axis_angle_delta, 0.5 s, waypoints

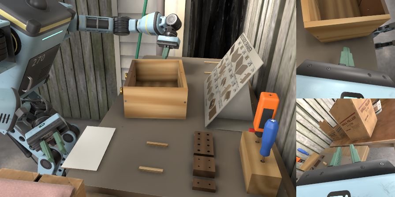R 464 -548 106, 68 -73 -13, -70 -58 -41, 27. L 650 214 129, -15 -59 -79, -97 25 0, 0. Base. Camera 815 -1024 551, -18 87 -46, 98 20 0

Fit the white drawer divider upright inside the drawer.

right position: -2.0 1.3 -0.4; rotation: -0.84 0.29 0.45 34.9
